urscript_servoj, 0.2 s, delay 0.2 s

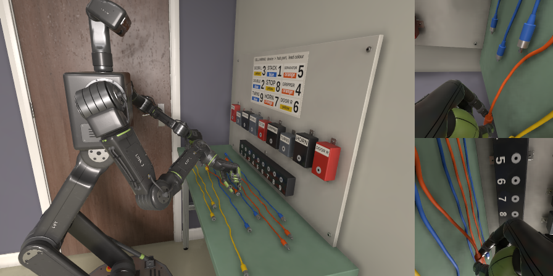R joints 22 6 -47 96 -39 -95 19, 489 -132 40, 13 -69 -71, 99 10 9, 3, tips 15 33 124, 16 58 126, 7 45 63, -10 42 56, -22 42 51. L joints 38 67 -73 113 -1 -85 55, 430 449 44, 0 72 -70, -99 -9 -9, 2, tips 14 -35 124, 16 -59 125, 7 -44 65, -10 -42 57, -22 -41 52. Torso joints 445. Base. Camera 176 -890 497, 23 93 -29, 97 -24 2
servoj([0.3823, 0.0976, -0.8266, 1.6817, -0.6764, -1.6530, 0.3275]) # right
rq_move(247) # right
set_thumb([0.015, 0.033, 0.124]) # right
set_index([0.016, 0.058, 0.126]) # right
set_middle([0.007, 0.045, 0.063]) # right
set_ring([-0.010, 0.042, 0.056]) # right
set_little([-0.022, 0.042, 0.051]) # right
servoj([0.6712, 1.1628, -1.2810, 1.9740, -0.0209, -1.4777, 0.9676]) # left
rq_move(249) # left
set_thumb([0.014, -0.035, 0.124]) # left
set_index([0.016, -0.059, 0.125]) # left
set_middle([0.007, -0.044, 0.065]) # left
set_ring([-0.010, -0.042, 0.057]) # left
set_little([-0.022, -0.041, 0.052]) # left
set_torso([0.445])
set_base([0.000, 0.000, 0.0000])

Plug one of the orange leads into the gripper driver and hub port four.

servoj([0.3991, 0.1442, -0.8535, 1.8686, -0.5801, -1.6416, 0.1353]) # right
rq_move(255) # right
set_thumb([0.016, 0.040, 0.123]) # right
set_index([0.017, 0.052, 0.124]) # right
set_middle([0.007, 0.044, 0.066]) # right
set_ring([-0.010, 0.042, 0.058]) # right
set_little([-0.021, 0.041, 0.052]) # right
servoj([0.7145, 1.1563, -1.2766, 2.1553, -0.0381, -1.4894, 0.8082]) # left
rq_move(255) # left
set_thumb([0.014, -0.039, 0.122]) # left
set_index([0.017, -0.052, 0.123]) # left
set_middle([0.007, -0.045, 0.065]) # left
set_ring([-0.010, -0.042, 0.059]) # left
set_little([-0.022, -0.041, 0.053]) # left
set_base([0.000, 0.000, -0.0002])
